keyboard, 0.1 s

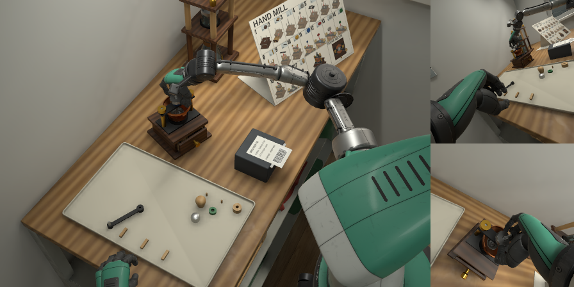R -122 998 966, -2 100 0, -76 -2 65, 18, tips 15 24 106, 17 69 107, 6 45 63, -10 43 56, -22 42 51. L -200 1035 451, 13 83 54, 20 51 -84, 16, tips 15 -32 124, 21 -62 125, 4 -62 125, -13 -63 122, -28 -65 109. Base. Camera 2004, -1 78 63, 100 1 0

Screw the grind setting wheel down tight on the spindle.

R> x15
